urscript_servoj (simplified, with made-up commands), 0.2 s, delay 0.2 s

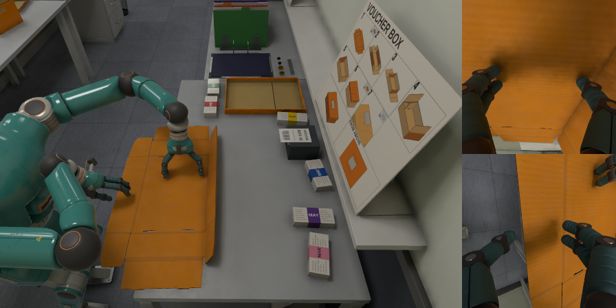R joints 123 38 -73 140 -116 96 -57, 372 35 26, 47 22 -85, 87 2 49, 66, tips 0 -43 145, 12 41 147, -12 41 147. L joints 112 63 -66 89 -79 85 54, 584 135 22, 0 -24 -97, 100 3 -1, 109, tips 0 64 146, 12 -62 147, -12 -62 147. Torso joints 303. Base. Camera 772 -595 871, -1 70 -72, 100 1 -1
right: servoj([2.1405, 0.6714, -1.2785, 2.4422, -2.0229, 1.6718, -1.0011])
right: rq_move(121)
right: set_thumb([0.000, -0.043, 0.145])
right: set_index([0.012, 0.041, 0.147])
right: set_middle([-0.012, 0.041, 0.147])
left: servoj([1.9550, 1.0968, -1.1488, 1.5504, -1.3822, 1.4775, 0.9341])
left: rq_move(34)
left: set_thumb([0.000, 0.064, 0.146])
left: set_index([0.012, -0.062, 0.147])
left: set_middle([-0.012, -0.062, 0.147])
set_torso([0.303])
set_base([0.000, 0.000, 0.0000])

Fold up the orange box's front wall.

right: servoj([2.1274, 0.6670, -1.2946, 2.4420, -2.0454, 1.6683, -0.9993])
right: rq_move(115)
right: set_thumb([0.000, -0.044, 0.145])
right: set_index([0.012, 0.043, 0.147])
right: set_middle([-0.012, 0.043, 0.147])
left: servoj([1.9405, 1.0970, -1.1523, 1.5591, -1.3921, 1.4613, 0.9367])
left: rq_move(35)
set_base([0.000, 0.000, -0.0001])
